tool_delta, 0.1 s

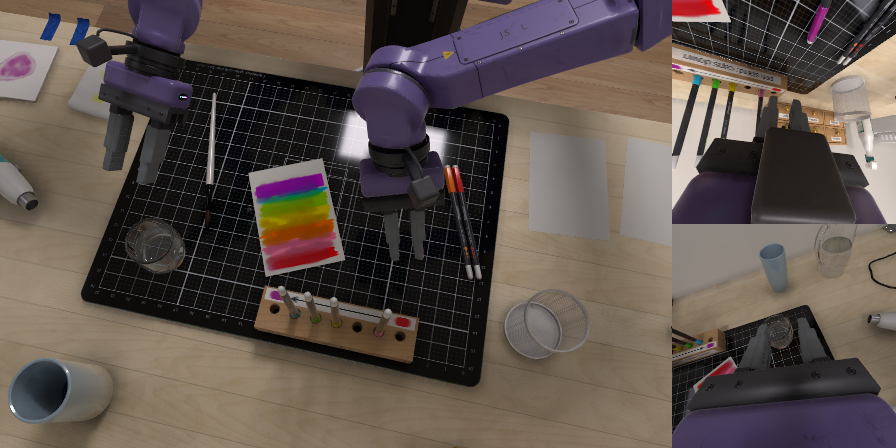R -276 566 286, -32 53 -79, -93 0 38, 39. L 79 616 192, 12 80 -58, 99 -10 6, 19. Base. Camera 1499, -2 94 34, 100 2 0

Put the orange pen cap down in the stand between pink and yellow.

R500500500 L517521500494522500503 B500500500
